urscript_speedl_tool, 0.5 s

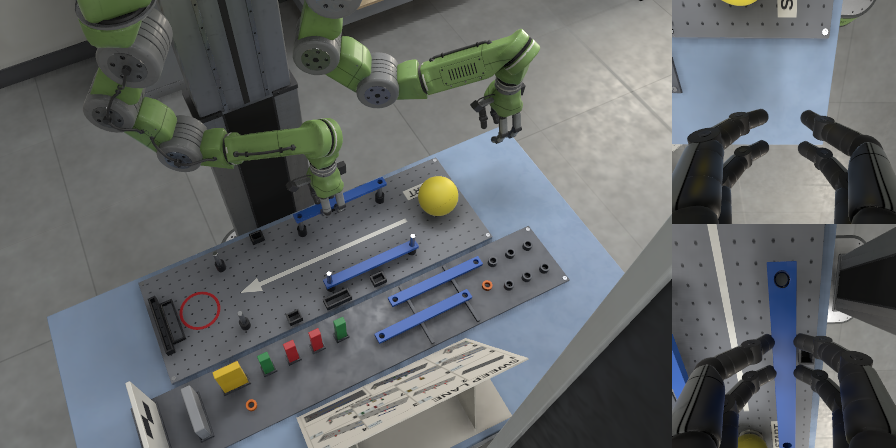R -85 1239 813, 0 100 0, -43 -1 91, 17, tips 18 -16 146, 18 17 146, -18 17 146, -18 -16 146. L 337 1185 986, 0 100 0, -41 0 91, 31, tips 18 24 147, 18 -24 146, -18 -24 146, -18 23 146. Base. Camera 1325, -4 85 52, 100 5 0

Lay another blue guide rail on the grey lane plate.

speedl(in_tool([0.000, -0.002, 0.008, 0.00, 0.00, 0.00]), a=5) # right
rq_move(249) # right
set_thumb([0.000, 0.000, 0.000]) # right
set_index([0.000, 0.000, 0.000]) # right
set_middle([0.000, 0.000, 0.000]) # right
set_ring([0.000, 0.000, 0.000]) # right
speedl(in_tool([0.000, 0.000, 0.000, 0.00, 0.00, 0.00]), a=5) # left
rq_move(192) # left
set_thumb([0.000, 0.000, 0.000]) # left
set_index([0.000, 0.000, 0.000]) # left
set_middle([0.000, 0.000, 0.000]) # left
set_ring([0.000, 0.000, 0.000]) # left
set_base([0.000, 0.000, 0.000])
